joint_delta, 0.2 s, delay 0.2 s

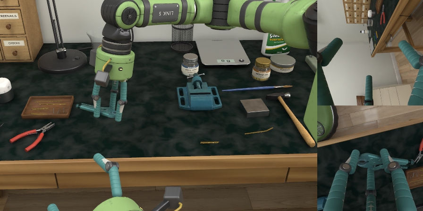R joints 66 62 -60 101 -96 87 -76, 502 -294 115, 16 18 -97, 92 33 21, 44. L joints 43 48 -60 117 -120 17 -58, 510 1 168, 50 -84 -19, -54 -13 -83, 102. Torso joints 688. Camera 410 411 601, -3 -83 -56, -100 3 0

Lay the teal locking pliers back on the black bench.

R439603465531482500254496 L500500500499500500500501
